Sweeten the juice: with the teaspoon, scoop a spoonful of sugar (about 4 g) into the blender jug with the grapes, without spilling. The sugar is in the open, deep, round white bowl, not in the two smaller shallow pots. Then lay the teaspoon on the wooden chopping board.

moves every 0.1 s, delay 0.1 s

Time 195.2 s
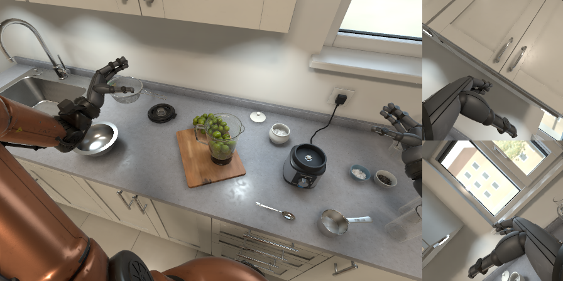C549 R601583341429483568570496572081t513490603i518589604m503590605r489590602e591535253 L443576375594487532535534413080t513510603i518411604m503411605r489410602e423537290

hold
R500502500 L500502500
R500509500e500509500 L500509500e500509500
R500517500e500518500 L500518500e500518500
R500524500e501523501 L500524500e499523501
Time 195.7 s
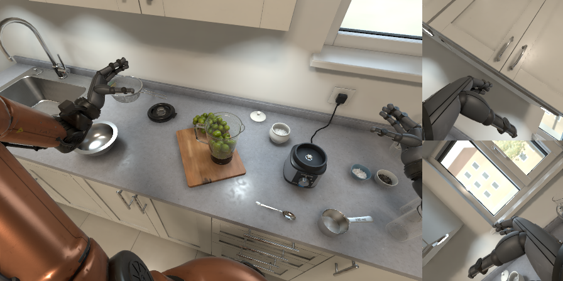C549 R601584342429483568570496572081t513490603i518589604m503590605r489590602e592534254 L444576375594487532535534413080t513510603i518411604m503411605r489410602e423536291

R500524499e502523502 L500524500e499523502
R500523499e501522502 L500523499e499522501
R500521500e500521501 L500520499e500520500
R500517500e499519499 L500517500e501519499
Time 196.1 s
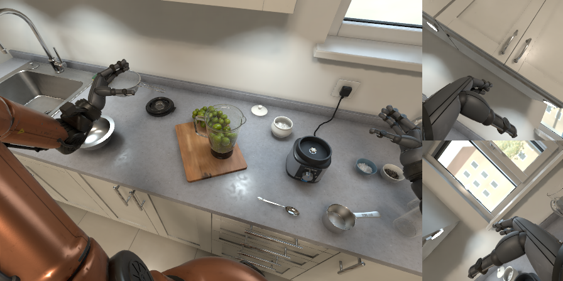C549 R601585341429483568570496572081t513490603i518589604m503590605r489590602e592535254 L444578374594487532535534413080t513510603i518411604m503411605r489410602e422537291

R500511500e497515496 L500511500e502515496
hold
hold
hold
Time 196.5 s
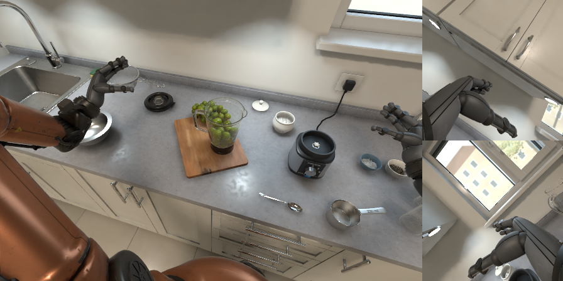C549 R601583342429483568569496572081t513490603i518589604m503590605r489590602e591535253 L443576374594487532535534413080t513510603i518411604m503411605r489410602e423537290

hold
hold
hold
Ri499500500m500490501r500495501
Ri497500500m500463490r500472498
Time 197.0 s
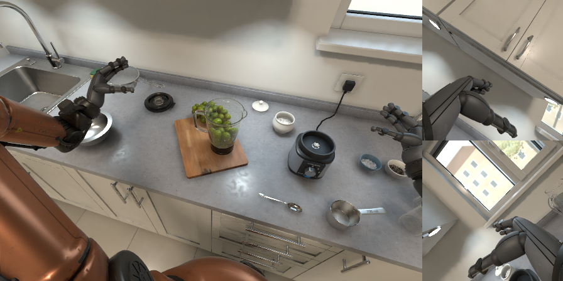C549 R601583341429483568570496572081t513490603i518589604m503590605r489590602e591535253 L444576375594487532535534413080t513510603i518411604m503411605r489410602e423537290

Ri496500500m501450470r501448478
Ri496500500m502461461r502452460
Rm502481469r501472457
hold
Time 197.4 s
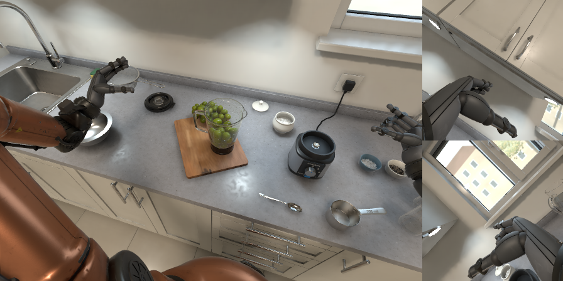C549 R601583341429483568570496572062t513490603i514589604m505539574r490536575e591535253 L444576375594487532535534413080t513510603i518411604m503411605r489410602e423537290

Rm500498494r501499489
Rm500500496r500500496
R500500500500501500500t500508501i500493500m500500497r500500498
R501501501499502499500t500511497i500488494
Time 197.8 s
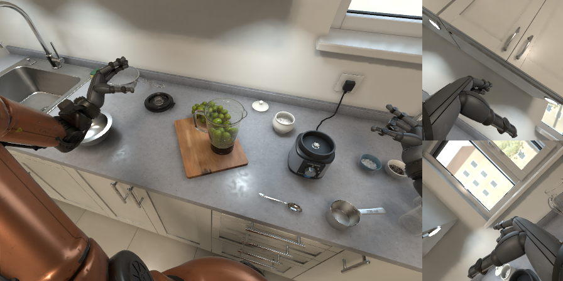C549 R601583341429483568570496572060t513490603i513588604m505537564r491534556e591535253 L444576375594487532535534413080t513510603i518411604m503411605r489410602e423537290

R503503502497505498500t500512495i500488492
R505505504495508497500t500512488i500489487
R506507506494511497500t500512489i500490491
R507509507493514496500t501512492i501489495
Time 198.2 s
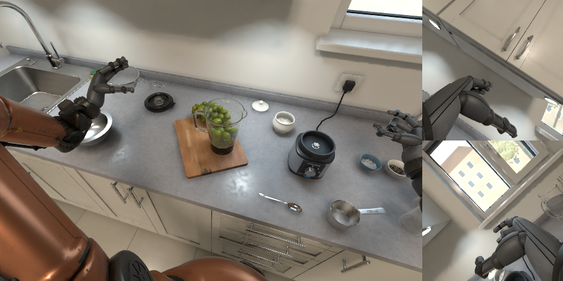C549 R603585343435489575576497565035t513506597i513571595m505537563r491534556e590534253 L444576375594487532535534413080t513510603i518411604m503411605r489410602e423537290

R508510506491515496500t501511496i501490498
R507510505490516496500t501508498i501495499
R507512502490516497500t500504499i500495500
R506513501490515498500i501496500
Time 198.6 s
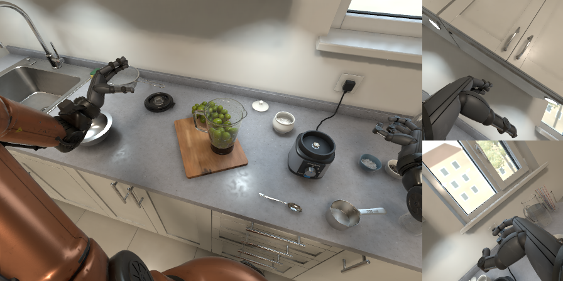C549 R606590346454503589589500546018t514518591i514561591m505537563r491534556e587532252 L444576375594487532535534413080t513510603i518411604m503411605r489410602e423537290

R506513500490515499500
R506512499490516499500t500501500i500498500
R506512499490516499500t501503500i500499500
R506513500490516499500t501502500
